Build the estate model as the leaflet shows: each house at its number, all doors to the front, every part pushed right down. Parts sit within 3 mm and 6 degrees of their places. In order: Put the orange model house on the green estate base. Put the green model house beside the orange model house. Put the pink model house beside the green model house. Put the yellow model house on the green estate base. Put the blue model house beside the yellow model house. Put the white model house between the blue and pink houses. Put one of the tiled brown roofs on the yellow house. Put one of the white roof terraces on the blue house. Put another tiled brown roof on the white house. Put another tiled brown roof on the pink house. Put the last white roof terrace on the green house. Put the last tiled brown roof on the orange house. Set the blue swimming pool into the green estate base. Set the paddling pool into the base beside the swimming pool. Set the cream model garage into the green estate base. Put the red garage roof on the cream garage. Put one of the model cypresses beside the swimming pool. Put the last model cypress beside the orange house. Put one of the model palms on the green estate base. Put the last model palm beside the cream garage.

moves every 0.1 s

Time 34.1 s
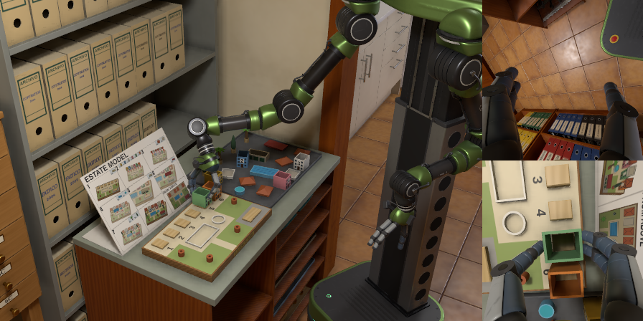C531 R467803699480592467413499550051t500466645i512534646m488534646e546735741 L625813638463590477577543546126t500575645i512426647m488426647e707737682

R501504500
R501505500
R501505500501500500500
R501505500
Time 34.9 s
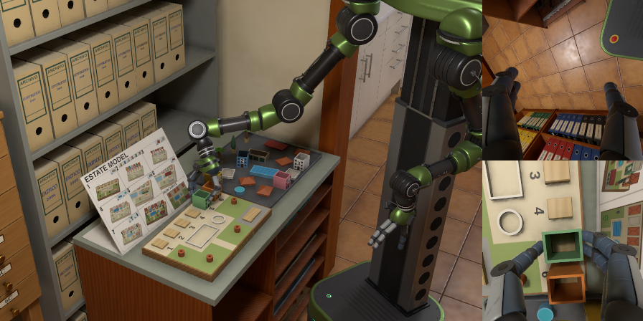C531 R467805699480593468413499550051t500466645i512534646m488534646e545734741 L626813638463590477577543546126t500575645i512426647m488426647e707737682

hold
R500500500
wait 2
R501500500
Rt500511498i500491498m500491498
Rt500505500i500496500m500496500
Rt500499500i500501500m500501500
Rt500498500i500502500m500502500
Rt500497500i500503500m500503500
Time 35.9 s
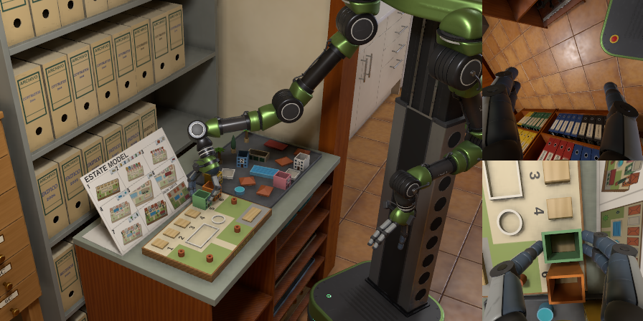C531 R466805699480593468413499550054t500464645i512535647m488535646e545734741 L625813638463590477578543546126t500575645i512426647m488426647e707738682

Rt500496500i500504500m500504500
Rt500494500i500506500m500506500
hold
hold
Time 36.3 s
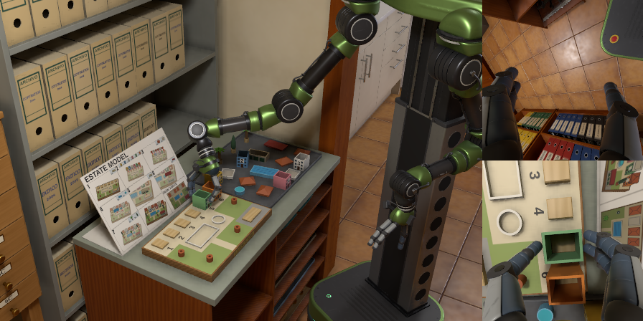C531 R466806699480593468413499550065t500459645i512540647m488540646e545734741 L625813638463590477577543546126t500575645i512426647m488426647e707737682

hold
hold
R501495500499500504500
R502490500498500509500
R506479502498497514500
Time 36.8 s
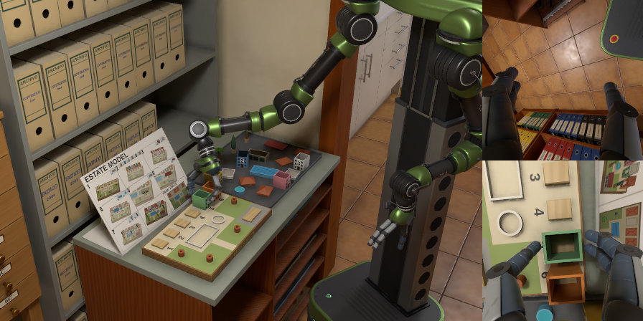C531 R466804699477592467413496550067t500458645i512542647m488542646e548736741 L625813638463590477578543546126t500575645i512426647m488426647e707737682

R510468505498493519500
R520469510501482523500
R530478516505470526500
R539489521512461530500
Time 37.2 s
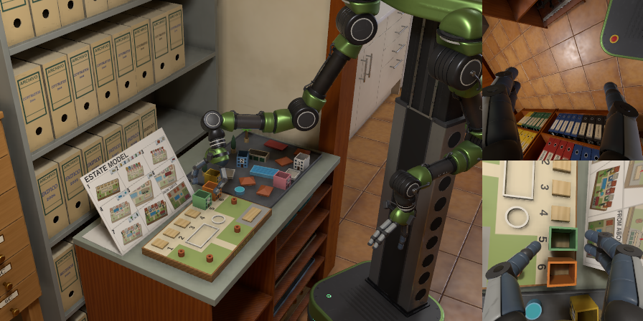C531 R471795702461584462410474534067t500458645i512542647m488542646e562745744 L625813638463590477577543546126t500575645i512426647m488426647e707737682

R543496524516457534500
R546499524520456530500
R546499524524456522500
R545498524527458515500
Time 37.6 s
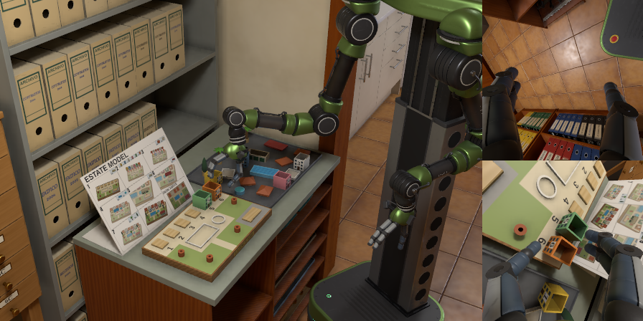C531 R486794710454577456422441480067t500457645i512542647m488542646e582752747 L625813638463590477577543546126t500575645i512426647m488426647e707738682

R544499524529459512500
R544499524529459509500
R544499524529458506500
R544499524529458504500
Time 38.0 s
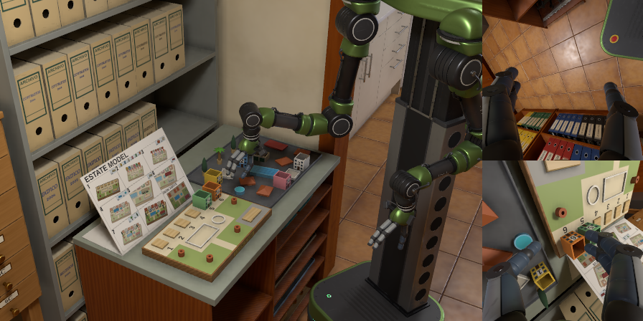C531 R501794718464585462452448429067t500457645i512542647m488542646e594754749 L625813638463590477578543546126t500575645i512426647m488426647e707738682

R544499524528458504500
R544499524527457502500
R544499523527456500500
R544500523526455499500
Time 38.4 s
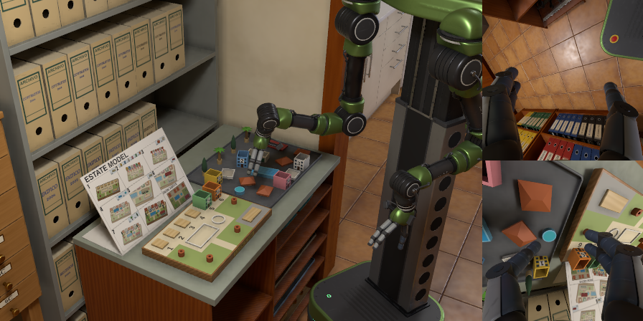C531 R516794727477594476497475403067t500457645i512542647m488542646e607754753 L626813638463590477577543546126t500575645i512426647m488426647e707738682

R544500523525454498500
R544500524523453498500
R544500524521452496500
R542500523520453493500
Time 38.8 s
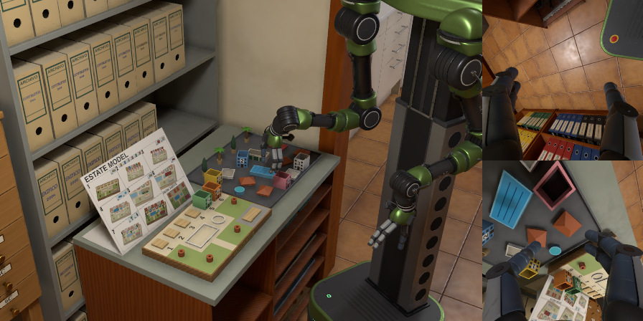C531 R531794735487599494550501413067t500457645i512542647m488542646e623752761 L626813638463590477577543546126t500575645i512426647m488426647e707738682

R540500521519454489500
R531500517516463487500
R521502511512474486500
R510512506509486488500
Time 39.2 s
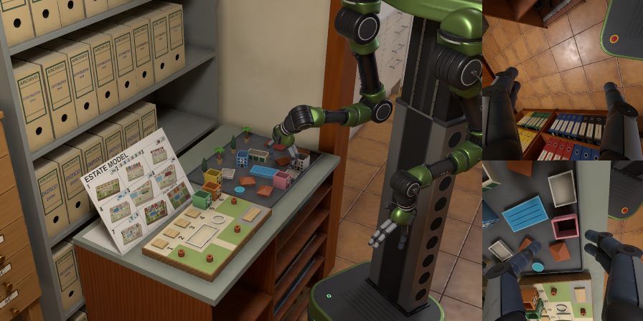C531 R543794742500599510583506445067t500457645i512542647m488542646e632748767 L626813638463590477577543546126t500575645i512426647m488426647e707738682

R504524502506494490500
R500528500504498493500
R499524500502500495500
R500515500
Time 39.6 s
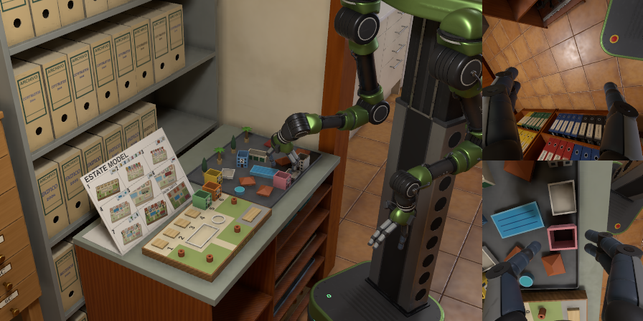C531 R544801743509598517587501450067t500457645i512542647m488542646e629749766 L626813638463590477577543546126t500575645i512426647m488426647e707738682

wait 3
R500500500
hold
hold
R499501500
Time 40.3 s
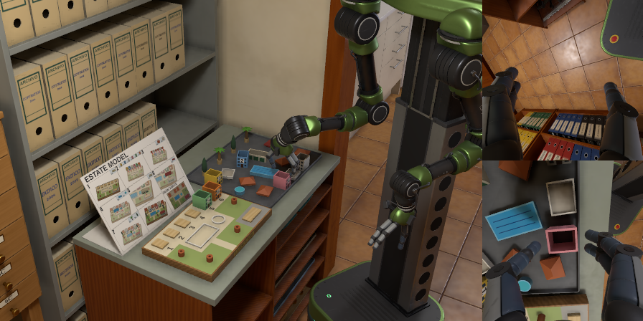C531 R544804743510598517587500450067t500457645i512542647m488542646e629749765 L626813638463590477577543546126t500575645i512426647m488426647e707738682

hold
hold
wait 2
R499502500501500500500
R499511500
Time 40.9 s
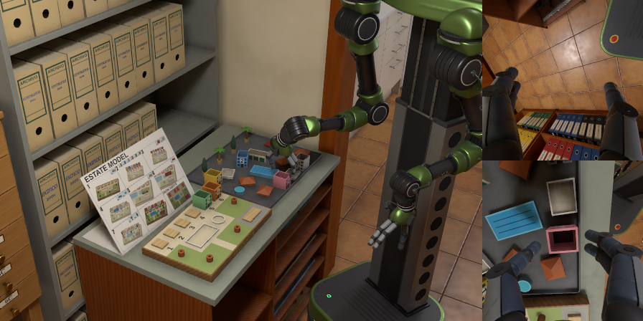C531 R543804743510598517586500450067t500457645i512542647m488542646e629750765 L626813638463590477577543546126t500575645i512426647m488426647e707738682

R500520500
R500524500
R500521500
R500513500
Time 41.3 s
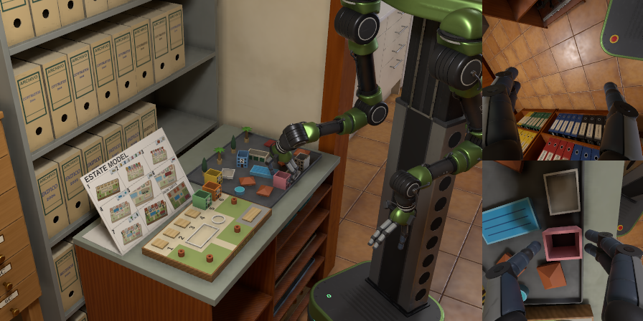C531 R543812743510598518587500450067t500457645i512542647m488542646e628750765 L626813638463590477577543546126t500575645i512426647m488426647e707738682

hold
hold
R501501500
Rt500504500i500496500m500496500
Rt500511500i500488500m500488500
